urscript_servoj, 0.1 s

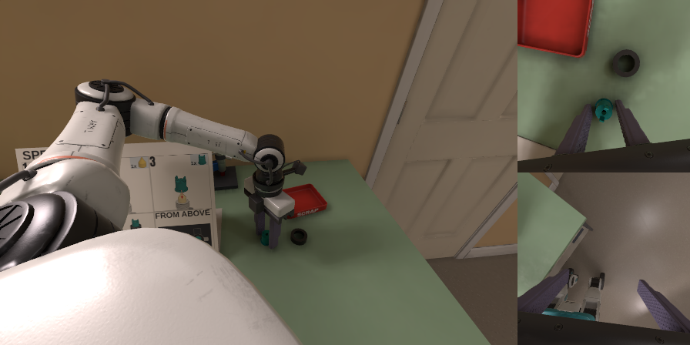R joints 136 35 -106 95 -52 98 -122, 410 -160 340, 0 0 -100, 0 -100 0, 128. L joints 108 79 -125 117 -95 73 41, 363 382 18, 0 0 -100, 5 -100 0, 44. Torso joints 391. Base. Head 55 36. Camera 120 72 516, 46 66 -59, 82 -57 0
servoj([2.3736, 0.6043, -1.8543, 1.6559, -0.9105, 1.7168, -2.1342]) # right
rq_move(0) # right
servoj([1.8833, 1.3781, -2.1857, 2.0426, -1.6566, 1.2704, 0.7069]) # left
rq_move(168) # left
set_torso([0.391])
set_base([0.000, 0.000, 0.0000])
set_head([0.9607, 0.6290])

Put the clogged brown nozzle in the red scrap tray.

servoj([1.9182, 1.3967, -2.1516, 2.0589, -1.6279, 1.3327, 0.6998]) # left
set_base([0.000, 0.000, -0.0001])
set_head([0.9594, 0.6289])
